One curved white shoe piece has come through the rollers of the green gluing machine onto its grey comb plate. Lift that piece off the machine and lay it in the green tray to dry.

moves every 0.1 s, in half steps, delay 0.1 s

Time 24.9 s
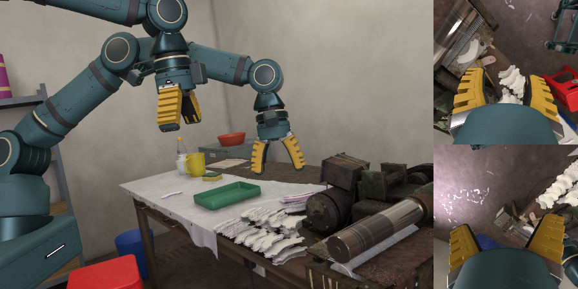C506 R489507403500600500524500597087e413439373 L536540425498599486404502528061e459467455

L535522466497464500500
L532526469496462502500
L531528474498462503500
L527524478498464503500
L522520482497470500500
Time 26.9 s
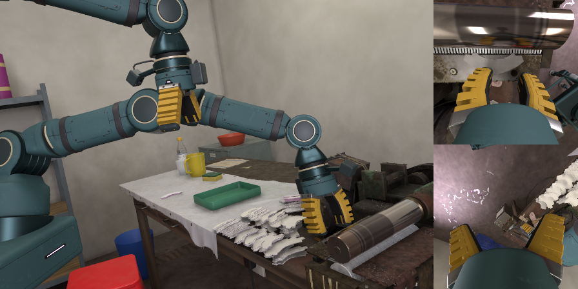C506 R489507403500600500524500597087e413439373 L554570414511596475408500460044e470500445

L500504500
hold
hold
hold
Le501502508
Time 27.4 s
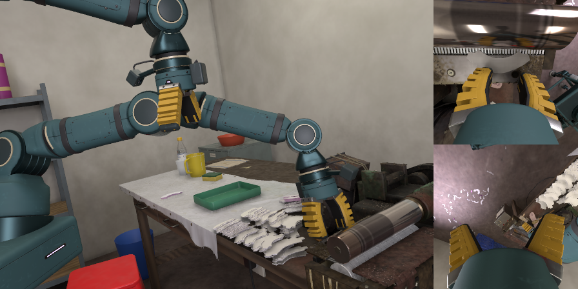C506 R489507403500600500524500597087e413439373 L554571414511596474408500460044e470500445

hold
Le503504512
L496500492504500501500
L488500480509500505500
L484500469511500506500
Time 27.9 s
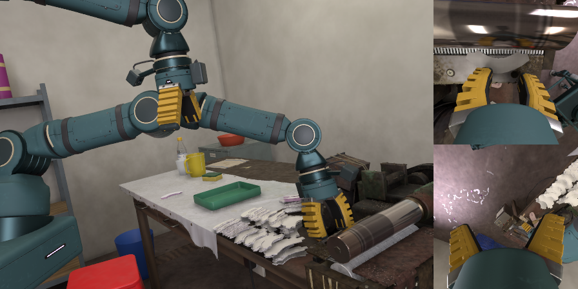C506 R489507403500600500524500597087e413439373 L553571412510597477408500460044e470500445

L482498471512500504500
R500500500 L488498480510500503500
L494498488
L498502496
hold
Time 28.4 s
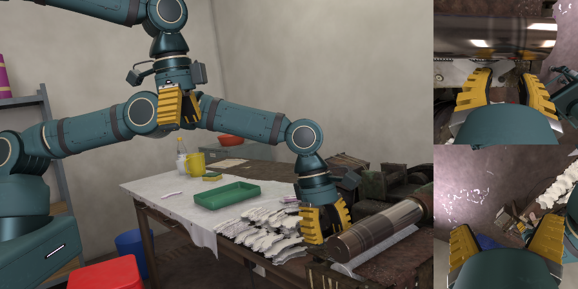C506 R489507403500600500524500597087e413439373 L550571408507598484408500460044e469500440

hold
hold
L500506500
L501520498
L501526498
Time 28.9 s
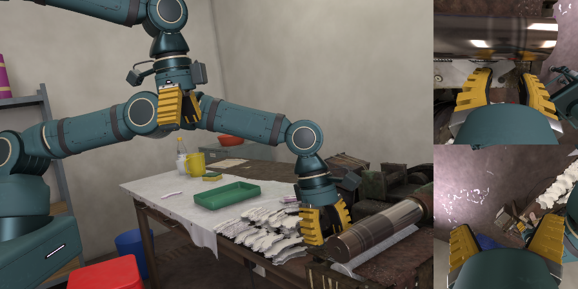C506 R489507403500600500524500597087e413439373 L550573407508598484408500460044e469502440

L501522498
L500520497500502503500
L497518498502506504500
L493516499502512504500
L489516501505518504500
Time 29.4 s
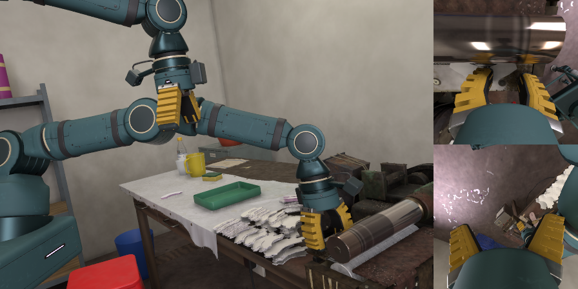C506 R489507403500600500524500597087e413439373 L550573407507599485406501465044e469504439

L482518503506526505500
L500502500500500500500
L506500499496488499507
hold
L500502500
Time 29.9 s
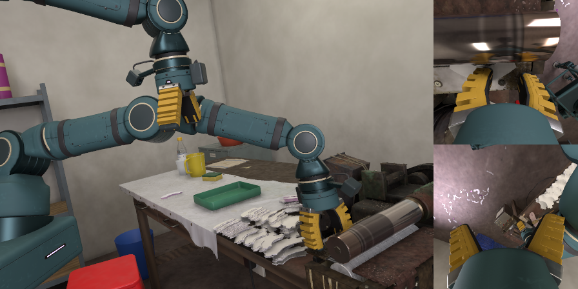C506 R489507403500600500524500597087e413439373 L550573407507599486406502466044e469503439

hold
hold
R493500487
R480496464
R464492436
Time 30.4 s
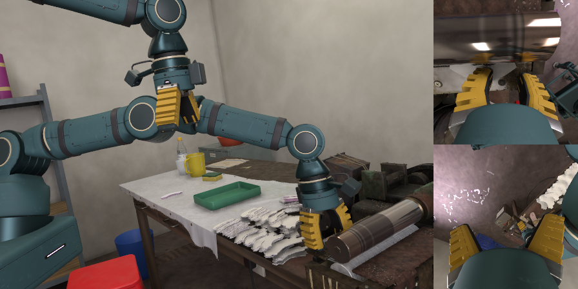C506 R486506398500600500524500597087e411437370 L550573407507599486406502466044e469503439

R452490416
R448490405
R448490408
R457492425
R468494447
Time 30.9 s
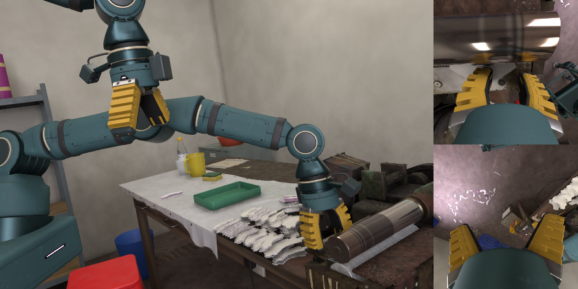C506 R474504378501600500524500597087e396430357 L550573407507599486406502466044e469503439

R482498468
hold
R501500498
hold
R500500500
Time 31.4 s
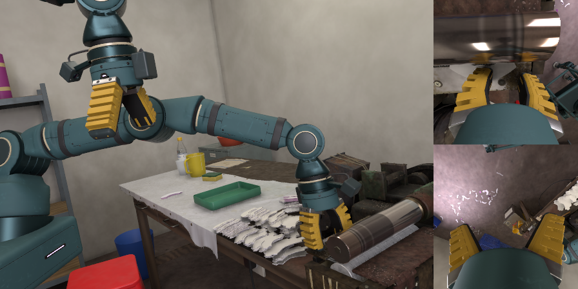C506 R472504374500600500524500597087e394430355 L550573407507599486406502466044e469503439

L500504500499500502500
L500508500493500502500
L500510500492500504500
L500512500
L498514499500504503500
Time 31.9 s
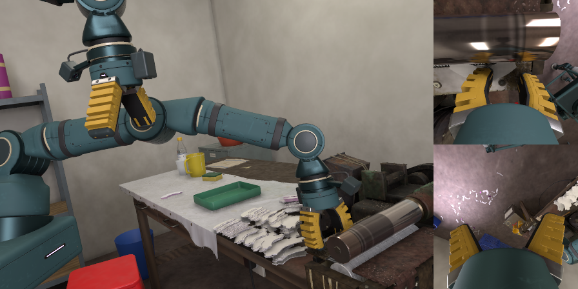C506 R472504374500600500524500597087e394430355 L551573408507598482406500466043e469504440

L497516498500506503500
L491516498502512504500
L487516500503518505500
L482516501506526505500
L478516503508530506500
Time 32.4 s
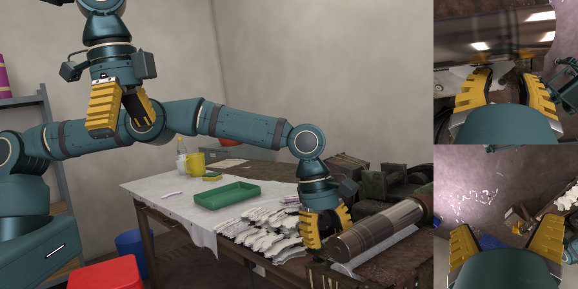C506 R472504374500600500524500597087e394430355 L549573408504599486402502481046e469504439

L476518501509534507500
L475518503509534507500
L475518503509534507500
L475518503509534507500
L475518503511534506500
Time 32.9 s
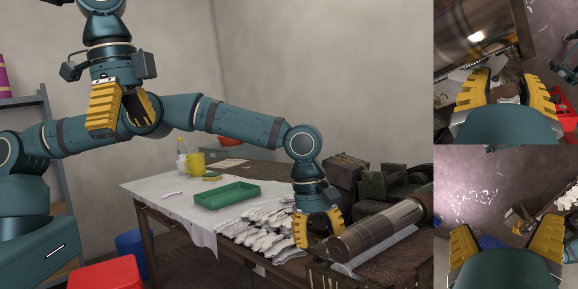C506 R472504374500600500524500597087e394430355 L545573409501600494400501508047e468500439

L475516503509536505500
L476516504508536503500
L478518503506536505500
L479516504505536504500
L478518503502536504500
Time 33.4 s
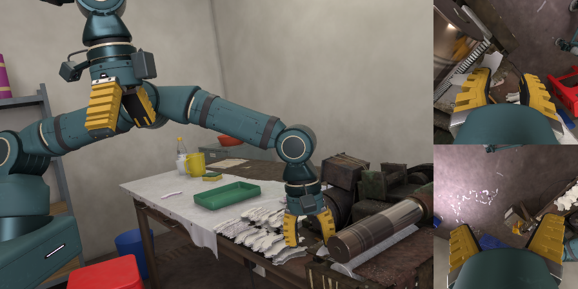C506 R472504374500600500524500597087e394430355 L541573410502600500407502537046e467493439

L478516505502538507500
L479516504502538507500
L481516505501538506500
L479518504501536506500
L482516503503536505500
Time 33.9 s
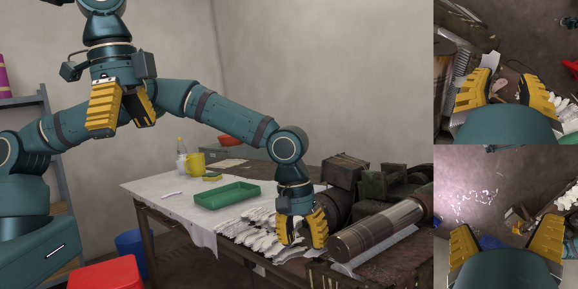C506 R472504374500600500524500597087e394430355 L537573412502600499426502567045e467488443

L482516503503538505500
L486516502503532505500
L486518502503526505500
hold
L490516500502506504500
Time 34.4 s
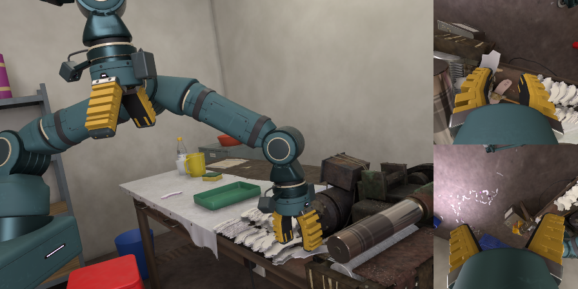C506 R472504374500600500524500597087e394430355 L536573412501600499441502581045e467487445

hold
hold
L494514501
L494502501
L492490497503504505500
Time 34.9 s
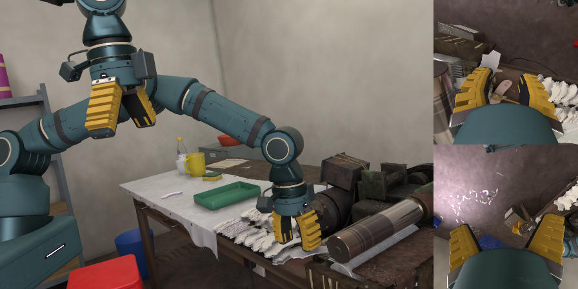C506 R472504374500600500524500597087e394430355 L535573412501600499442501581044e467486445

L491486480503510502500
L490488464500514500500
L490496461500514500500
L492502468500512500500
L495504478
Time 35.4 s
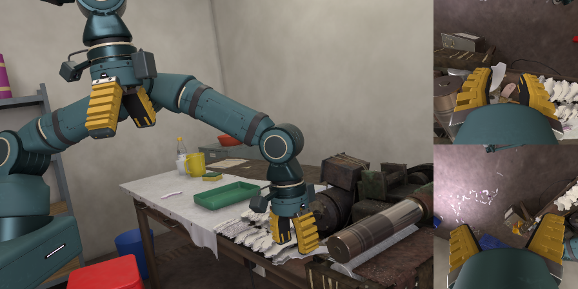C506 R472504374500600500524500597087e394430355 L533571405499600500451499587044e466486441

L497506488500504500500
hold
L500504497
hold
hold
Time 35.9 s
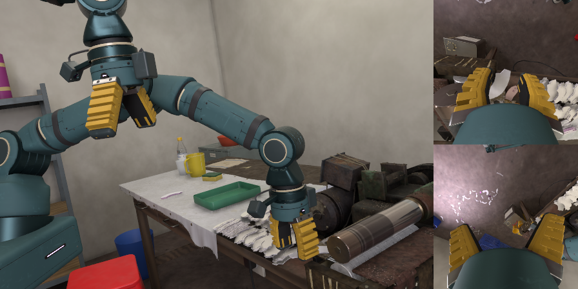C506 R472504374500600500524500597087e394430355 L532572403499600500452499588044e466487440

hold
L504502498
L507504495500502500500
L505512497
L501518498
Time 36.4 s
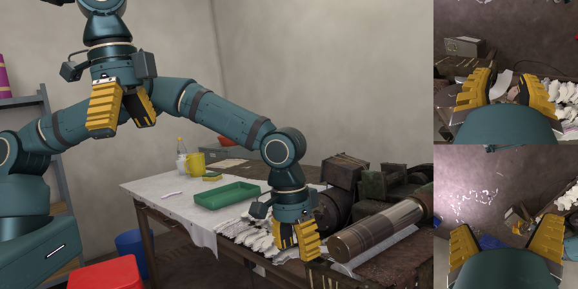C506 R472504374500600500524500597087e394430355 L533573402499600500453499588044e466489439

L500518500
L500512500
hold
hold
L500500500500500500490
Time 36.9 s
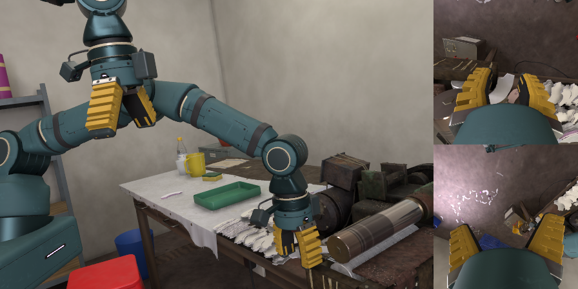C506 R472504374500600500524500597087e394430355 L533576402499600500453499588044e467490439

hold
hold
L500500500500500500479
hold
hold
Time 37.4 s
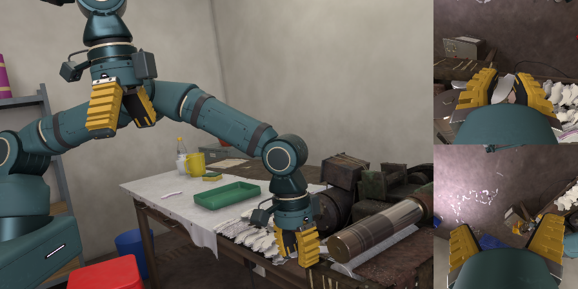C506 R472504374500600500524500597087e394430355 L533576402499600500453499588026e467490439

L500502500500500500493
hold
hold
hold
L498494506
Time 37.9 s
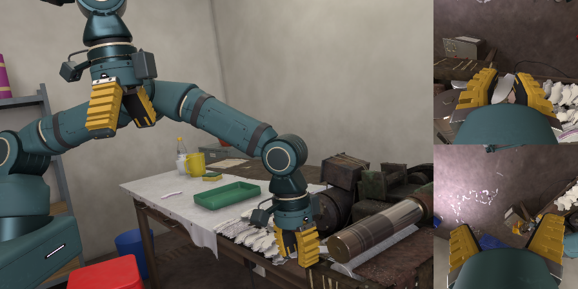C506 R472504374500600500524500597087e394430355 L533576402499600500453499588026e467490438

L493484515
L491470531
L488462547
L491454569499498502500
L490454587499496502500
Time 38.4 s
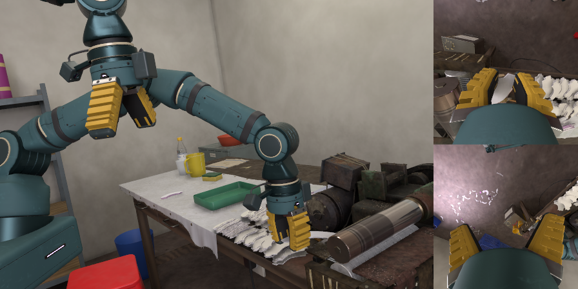C506 R472504374500600500524500597087e394430355 L531567415499600500452500588025e465480446

L490460599498496503500
L489466607499496504500
L489472607499496504500
L488478608499496502500e482472570
L487484607499496502500e479476568
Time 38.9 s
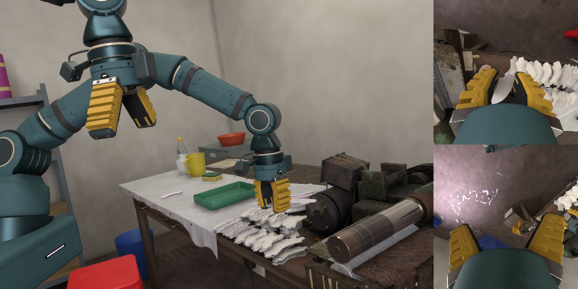C506 R472504374500600500524500597087e394430355 L529559440497600498449500586025e460469465

L483488609500496503500e480480563
L481492608500496503500
L479496606499496502500
L477500609
L475502608499498502500
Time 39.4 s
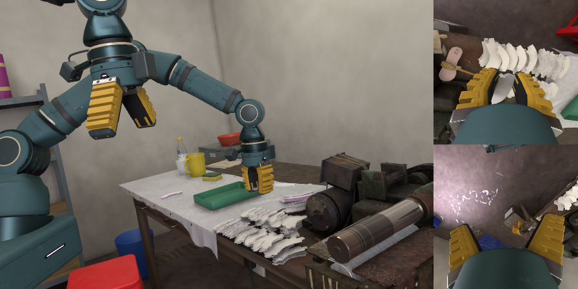C506 R472504374500600500524500597087e394429355 L524558469496600497447500585025e455464481

L474504607500498503500
L471504607500496503500
L469508606
L468510608499496502500
L466512604
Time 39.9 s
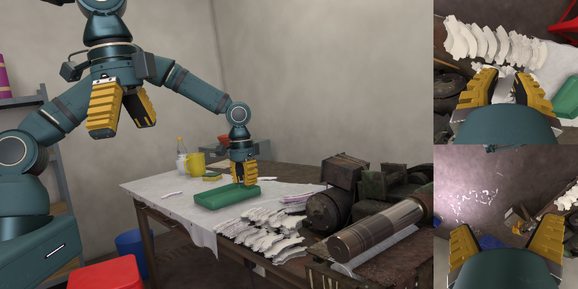C506 R472504374500600500524500597087e394429355 L517559497494600497444500583025e449464494

L465514602
L465518602500498500500
L464518604499496502500
L461520604
L462522600499498502500
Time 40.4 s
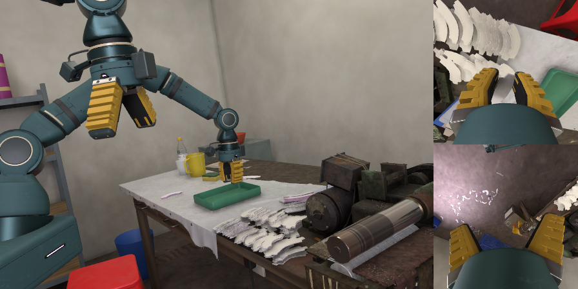C506 R472504374500600500524500597087e394429355 L508564525494600495443500582025e444467506

L460524599502496501500e480530548
L460526599502496501500e480532548
L459528600e482536545
L460528596499498502500
L456532598499496502500
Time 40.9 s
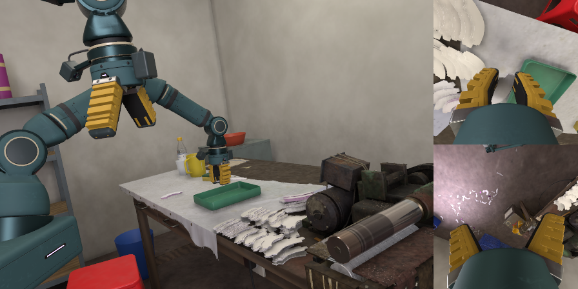C506 R472504374500600500524500597087e394430355 L497571551492600495440499580025e440477518

L458532597499496502500
L462534590
L469534578500498500500
L478528559
L484522543
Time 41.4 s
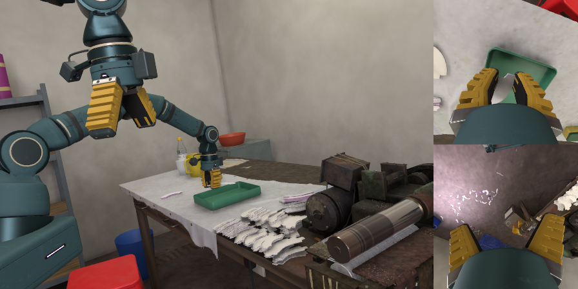C506 R472504374500600500524500597087e394430355 L489579573492599494438500579025e437491527

L492514527
L497508513
L499504504
hold
hold
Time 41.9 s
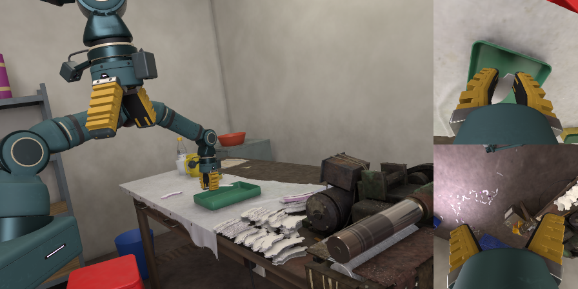C506 R472504374500600500524500597087e394430355 L487581577492599494438500579025e436495528

hold
L503514510
L505528519
L505544519
L506548515
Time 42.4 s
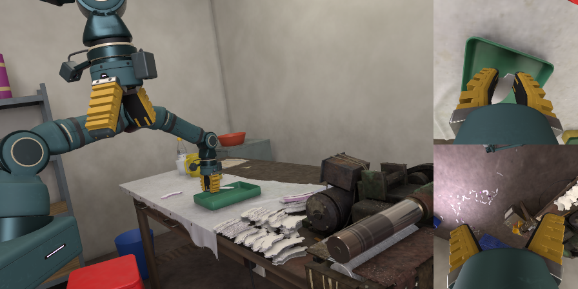C506 R472504374500600500524500597087e394430355 L488586580492599494438500579025e437503529

L503544510
L501536506
L500524503
L500516500
L500506500
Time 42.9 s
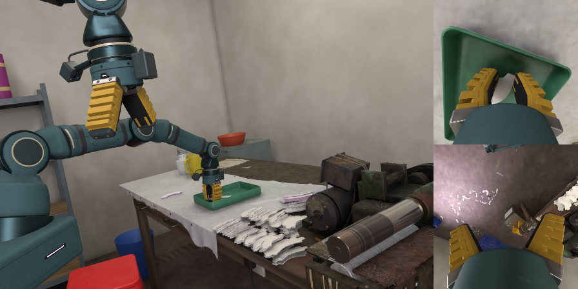C506 R472504374500600500524500597087e394430355 L489595581492599494438500579025e438512529

hold
hold
hold
L500500500499500502516
hold
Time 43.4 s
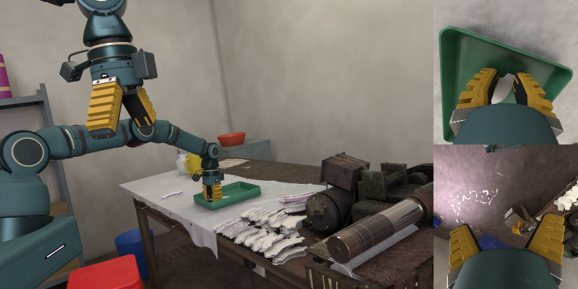C506 R472504374500600500524500597087e394430355 L489595581491599494438500579025e438513529

L501500498500500500500
hold
hold
hold
L500492500
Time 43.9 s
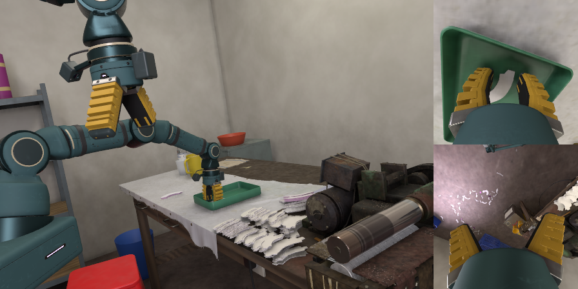C506 R472504374500600500524500597087e394430355 L489595581491599494438500579041e439513529

L498476499501500498500
L497452498502500497540
L493428492504500495540
L487418484504500495540
L479416478505500494540
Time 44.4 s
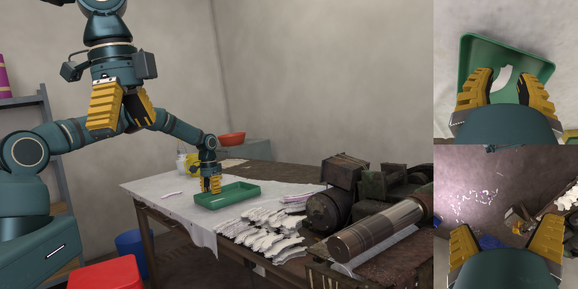C506 R472504374500600500524500597087e394430355 L487581579494600496438499579059e436494529

L473420473505500494528
L466424465504500495500
L466436465502500497500
L472456470502500497500
L482476481
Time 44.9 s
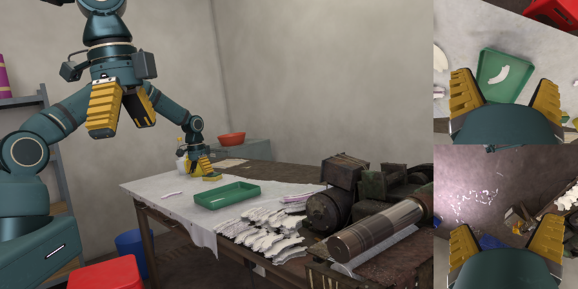C506 R472504374500600500524500597087e394430355 L479564571499600500438499579087e427469524

L493492492
hold
hold
hold
hold
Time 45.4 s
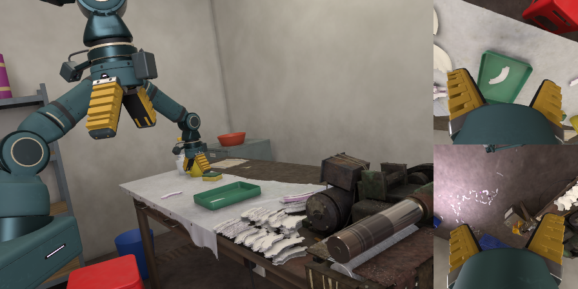C506 R472504374500600500524500597087e394430355 L478563570499600500438499579087e426467523

hold
hold
hold
hold
hold
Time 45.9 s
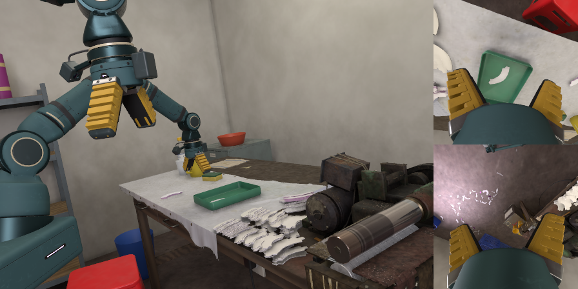C506 R472504374500600500524500597087e394430355 L478563570499600500438499579087e426467523

hold
hold
hold
hold
hold
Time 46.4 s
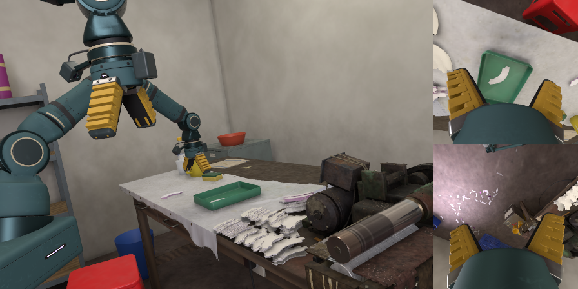C506 R472504374500600500524500597087e394430355 L478563570499600500438499579087e426467523

hold
hold
hold
hold
hold
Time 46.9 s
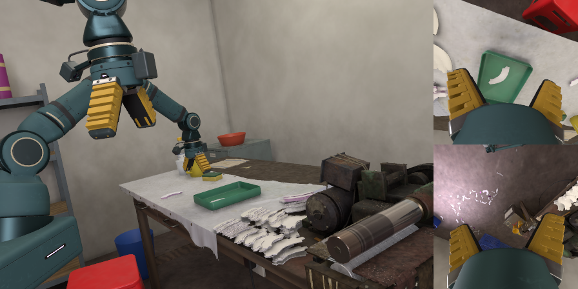C506 R472504374500600500524500597087e394430355 L478563570499600500438499579087e426467523

done
